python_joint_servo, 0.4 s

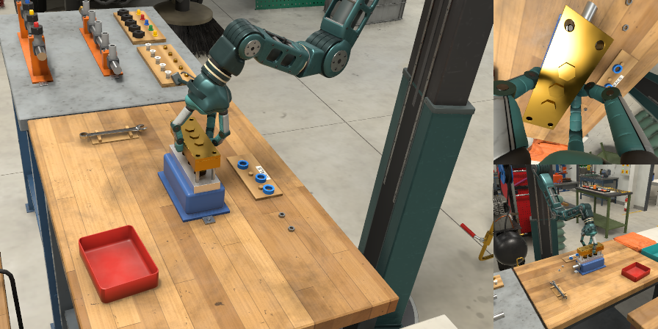R joints -33 23 92 -11 -80 -167, 494 234 138, -4 -5 -100, -96 -28 5, 34, tips 0 -63 152, 5 3 147, -6 3 147. Torso joints 837. Base. Camera 582 1321 807, -14 -82 -55, -99 10 9
arm.servo_j([-0.569, 0.405, 1.613, -0.200, -1.397, -2.906])
arm.gripper.move(0.034)
arm.move_thumb(0.000, -0.063, 0.152)
arm.move_index(0.005, 0.003, 0.147)
arm.move_middle(-0.006, 0.003, 0.147)
torso.move(0.837)
base.move(0.000, 0.000, 0.000)

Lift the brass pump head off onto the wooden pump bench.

arm.servo_j([-0.577, 0.420, 1.694, -0.214, -1.475, -2.922])
arm.gripper.move(0.030)
arm.move_thumb(0.000, -0.012, 0.140)
arm.move_index(-0.025, -0.015, 0.113)
arm.move_middle(0.024, -0.015, 0.114)
